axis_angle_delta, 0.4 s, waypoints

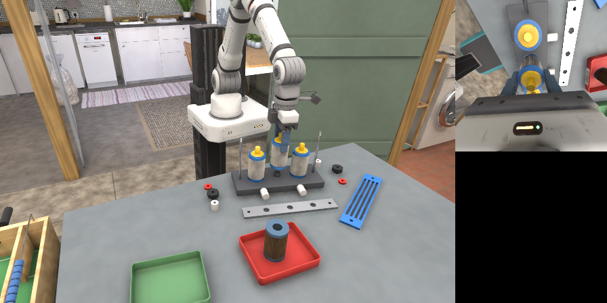R 574 -74 152, 0 0 -100, 95 -31 0, 51. Camera 1187 -577 583, -76 40 -51, 46 89 0

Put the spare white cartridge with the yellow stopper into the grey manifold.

position: 0.0 0.0 -0.9; rotation: -0.25 -0.96 -0.14 0.1; gripper: 4.2
